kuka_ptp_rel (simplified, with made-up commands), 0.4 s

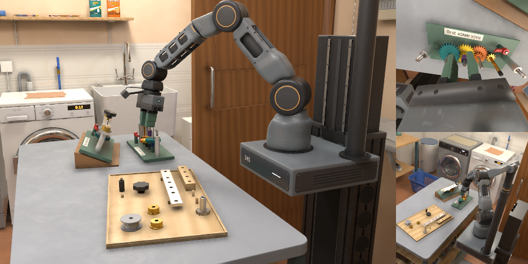R joints 46 33 95 15 47 -76, 434 -339 116, 19 7 -98, 34 -94 0, 22. Torso joints 537. Base. Camera 804 1060 439, -36 -90 -24, -93 38 0

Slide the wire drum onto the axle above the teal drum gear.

PTP_REL {A1 -8.23, A2 -6.28, A3 4.88, A4 -3.04, A5 0.28, A6 18.34}
GRIP(59.9)
